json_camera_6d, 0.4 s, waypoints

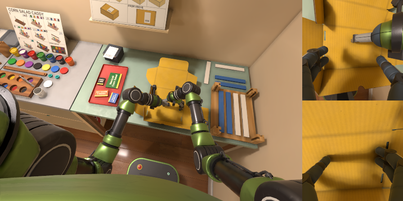R 138 38 964, 1 46 89, 98 16 -9, 90, tips 0 -54 146, 12 53 147, -12 53 147. L 46 20 863, 30 15 94, 94 12 -32, 97, tips 0 58 146, 12 -56 147, -12 -56 147. Base. Camera 891, 0 -46 -89
{"right": {"position": [0.138, 0.038, 0.964], "rotation": [0.186, -0.871, 0.454, 0.983, 0.161, -0.093], "gripper": 0.090, "thumb": [0.000, -0.054, 0.146], "index": [0.012, 0.053, 0.147], "middle": [-0.012, 0.053, 0.147]}, "left": {"position": [0.046, 0.020, 0.863], "rotation": [0.166, -0.981, 0.105, 0.940, 0.125, -0.317], "gripper": 0.097, "thumb": [0.000, 0.058, 0.146], "index": [0.012, -0.056, 0.147], "middle": [-0.012, -0.056, 0.147]}, "base": [0.000, 0.000, 0.000]}

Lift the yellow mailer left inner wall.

{"right": {"position": [0.140, 0.044, 0.971], "rotation": [0.184, -0.870, 0.458, 0.983, 0.163, -0.086], "gripper": 0.091, "thumb": [0.000, -0.054, 0.145], "index": [0.012, 0.053, 0.147], "middle": [-0.012, 0.055, 0.147]}, "left": {"position": [0.070, 0.056, 0.917], "rotation": [0.280, -0.959, 0.033, 0.950, 0.272, -0.155], "gripper": 0.099, "thumb": [0.000, 0.059, 0.146], "index": [0.012, -0.057, 0.147], "middle": [-0.012, -0.058, 0.147]}, "base": [0.000, 0.000, 0.000]}
